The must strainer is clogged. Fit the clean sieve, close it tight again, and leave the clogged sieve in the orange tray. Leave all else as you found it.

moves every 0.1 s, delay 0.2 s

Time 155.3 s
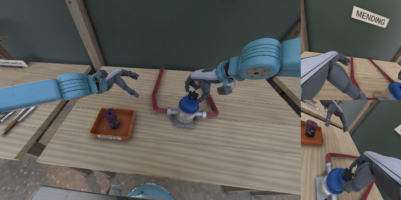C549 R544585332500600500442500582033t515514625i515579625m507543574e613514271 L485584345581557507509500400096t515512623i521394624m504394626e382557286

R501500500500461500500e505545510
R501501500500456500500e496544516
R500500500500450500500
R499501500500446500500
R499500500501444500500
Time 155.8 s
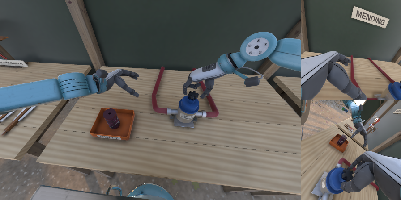C549 R545585332500600500403500523033t515514625i515579625m507543574e616533275 L485583345581558508509500400096t515512623i521394624m504394626e382557286

R499500500501444500500e459505532
R499500500500445500500e454497530
R499500500500445499500
R500500501501445499500e451495524
R500500501501445499500e454487517
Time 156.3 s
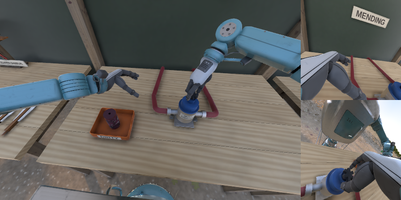C549 R545586332498600499427498432033t515514625i515579625m507543574e598539291 L485584345581558508509500400096t515512623i521394624m504394626e382557286

R500499501501446498500e457478512
R501498500501462498500
R501499500
R502500501501497499500
R501500501
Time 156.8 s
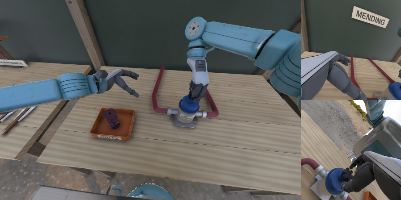C549 R545585332499600499501499400033t515514625i515579625m507543574e578533299 L485584345582557508509500400096t515512623i521394624m504394626e382557286

hold
hold
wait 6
R500500500500501500500t500504500i500496500
R499500500500502500500t500509500i500491500
R499500500500503500500t500504500i500496500
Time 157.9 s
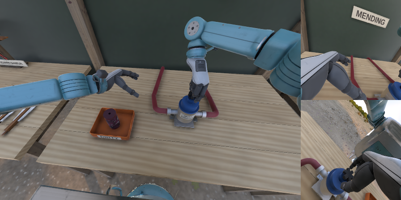C549 R545585332500600500501500400033t515514625i515579625m507543574e577533299 L485584345581557507509500400096t515512623i521394624m504394626e382557286

R499500500500505500500t501513498i501488498m500500498
R500500500500509500500t500503500i500499500m499500500
R500500500500515500500t501500500i500499500
R500500500500530500500t501509498i501490498m500500499e520499494
R500500500500544500500t502521494i502479494m500500497
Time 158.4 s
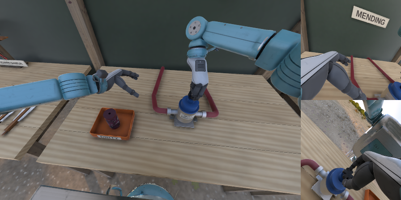C549 R544585332500600500493500400019t515523624i516571625m506543573e578533299 L485584345581557507509500400096t515512623i521394624m504394626e382557286

R500500500500552501500t502519495i502481495e543498483
R500500500500554501500m500500497
R500499500500554500500t502519495i502481495m500500497e547496473
R500500500500554500500m500500497e543492471
R500500500500554501500t502518495i502483495m500500497
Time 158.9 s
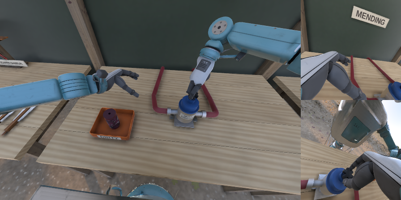C549 R544585332500600500426500432015t515525624i516568625m506543571e595533292 L485583345582557507509500400096t515512623i521394624m504394626e382557286

R500500500500554501500t501515497i501487497m500500497e533484468
R500500500500551501500t502511498i501490498m500500497
R500500500500547500500t502508499i500493499m500500497
R499500500500541500500t502506499i500495499m500501498e504471484
R499500500500535501500t502505499i500496499e494463489
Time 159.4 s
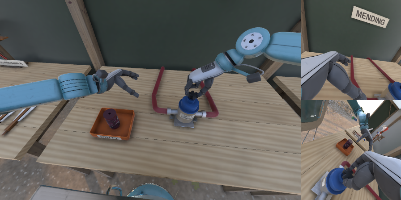C549 R544585332500600500402500521016t514525624i516568625m506543566e614526276 L485584345582557507509500400096t515512623i521394624m504394626e382557286

R500500500500532501500t501504499i500497499m500501501
R500500500500531500500t502503500i500498500m500500503e485467496
R500501500499531500500t501502500i500498500m500500504e491485500
R499501500499532500500m500499504e498504505
R499501501500534500500i500498500m500500504e501516510
